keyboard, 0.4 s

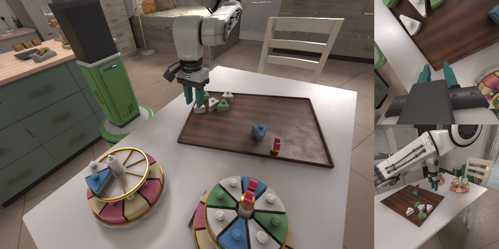R -8 344 509, 0 100 0, 80 0 -60, 34. Base. Camera 484, -7 66 75, 99 10 0

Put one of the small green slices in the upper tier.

> d66 f20 w62 q12
